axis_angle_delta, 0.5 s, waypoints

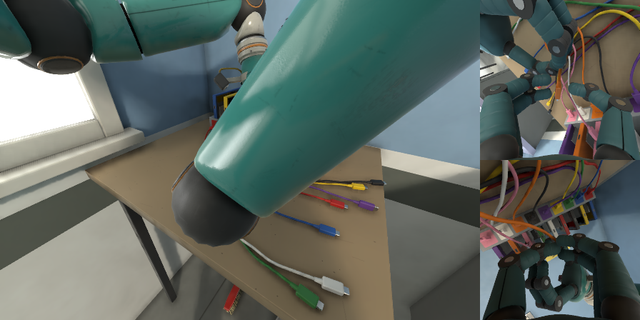R 487 192 99, 92 35 -20, -25 89 38, 0, tips 0 -8 129, 12 3 130, -12 4 130. L 505 156 100, -25 -33 -91, 71 58 -41, 23, tips 0 20 130, 12 -20 131, -12 -19 131. Base. Head 29 32. Camera 187 43 252, 74 40 -53, 48 -88 0

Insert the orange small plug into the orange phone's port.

right gripper: 0.0; thumb: 0.0 1.0 -0.7; index: 0.0 -0.7 -0.5; middle: 0.0 -0.8 -0.5
left position: 0.0 -0.1 0.1; rotation: -0.80 -0.46 0.39 2.4; gripper: 0.8; thumb: 0.0 -0.7 0.0; index: 0.0 0.8 0.0; middle: 0.0 0.8 0.0
base: 0.0 0.0 0.0
